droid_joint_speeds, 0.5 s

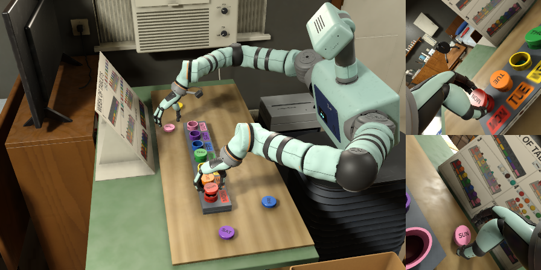R joints 83 62 -54 93 88 -79 58, 654 -197 47, 0 0 -100, 97 26 0, 58, tips 13 4 104, 18 75 105, 3 75 106. L joints 113 80 -92 116 89 -69 84, 573 212 77, 0 0 -100, -100 9 0, 37, tips 13 -13 104, 18 -63 105, 3 -63 105. Torso joints 136. Base. Camera 734 1069 871, -13 -81 -57, -99 17 -1

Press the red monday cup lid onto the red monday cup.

[0.00, -0.01, 0.00, 0.00, 0.00, 0.00, 0.01, 0.28, 0.000, 0.000, 0.000, 0.000, 0.000, 0.000, 0.000, 0.000, 0.000, 0.00, 0.00, 0.00, 0.00, 0.00, 0.00, 0.00, 0.73, 0.000, 0.000, 0.000, 0.000, 0.000, 0.000, 0.000, 0.000, 0.000, 0.000, 0.000, 0.000, 0.000]
